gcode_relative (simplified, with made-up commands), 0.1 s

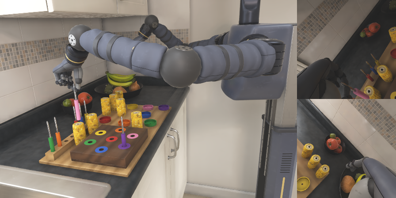R 545 -283 246, 0 0 -100, 100 0 0, 96, tips 15 -12 123, 23 106 124, 6 106 125, -10 40 66, -21 39 60. L 688 208 224, 8 -5 -100, -77 62 -10, 0, tips 18 -36 105, 19 -53 108, 7 -44 65, -10 -41 58, -22 -41 53. Base. Camera 353 971 437, 9 -95 -31, -100 -8 -6

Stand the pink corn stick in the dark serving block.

T2 G91 G1 X-23.4 Y-0.8 Z0.1 A0.1 B-0.2 C3.7 S0.4
T2 M100 (middle) 0.0 -0.4 -1.2
